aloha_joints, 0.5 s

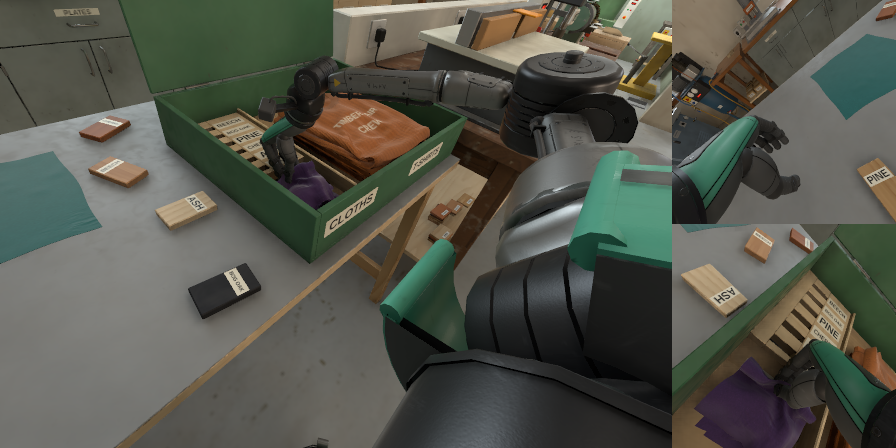R joints 126 76 -127 92 -88 56 -169, 522 -435 841, -27 -2 -96, 96 7 -27, 0, tips 15 37 125, 21 51 126, 3 51 126, -13 47 122, -28 49 109. L joints 68 57 -33 107 57 -90 31, 569 295 998, 0 1 -100, -100 0 0, 50, tips 15 -14 125, 21 -79 126, 4 -79 125, -12 -80 122, -28 -81 109. Torso joints 191. Base. Head -50 38. Camera 138 -66 1240, 38 -60 -70, -75 -64 15
[1.179, 1.000, -0.578, 1.862, 1.003, -1.578, 0.549, 0.52, 0.015, -0.014, 0.125, 0.021, -0.079, 0.126, 0.004, -0.079, 0.125, -0.012, -0.080, 0.122, -0.028, -0.081, 0.109, 2.196, 1.332, -2.216, 1.608, -1.544, 0.976, -2.956, 0.00, 0.015, 0.037, 0.125, 0.021, 0.051, 0.126, 0.003, 0.051, 0.126, -0.013, 0.047, 0.122, -0.028, 0.049, 0.109, 0.191, 0.000, 0.000, 0.000, -0.872, 0.663]

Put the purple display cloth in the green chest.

[1.181, 0.996, -0.580, 1.857, 1.001, -1.578, 0.548, 0.52, 0.015, -0.015, 0.125, 0.021, -0.079, 0.126, 0.004, -0.079, 0.125, -0.012, -0.080, 0.122, -0.028, -0.082, 0.109, 2.195, 1.328, -2.215, 1.603, -1.540, 0.975, -2.957, 0.22, 0.015, 0.027, 0.124, 0.020, 0.063, 0.124, 0.004, 0.065, 0.126, -0.012, 0.063, 0.121, -0.028, 0.068, 0.110, 0.191, 0.000, 0.000, 0.000, -0.870, 0.663]
